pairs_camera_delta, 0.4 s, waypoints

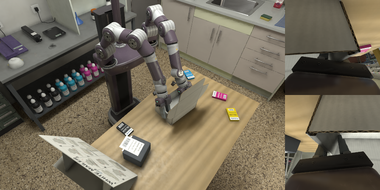R 149 125 1160, 21 94 28, 76 -34 55, 36. L 326 31 1264, 48 77 43, 75 -61 25, 25. Base. Camera 993, -1 -67 -74

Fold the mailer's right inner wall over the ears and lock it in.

R: position x=-5 y=+8 z=+0 rotation rx=-0.5 ry=-0.5 rz=+1.0 grip=-8 | L: position x=+3 y=+7 z=+9 rotation rx=-0.2 ry=+1.2 rz=-0.8 grip=-3
